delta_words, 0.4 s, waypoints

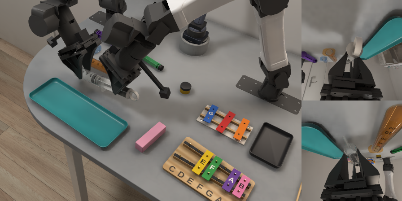R -153 645 698, 49 78 -39, 55 8 83, 31. L -44 637 627, -50 85 18, -55 -15 -82, 19. Camera 1486, 5 73 68, 100 -7 0

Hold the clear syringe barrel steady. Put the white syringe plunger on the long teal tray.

R right 5 up 1 away 1 tipaway 7 ccw 2 tipright 4 close 10 L right 10 up 2 tipnear 21 cw 2 tipleft 13 close 10
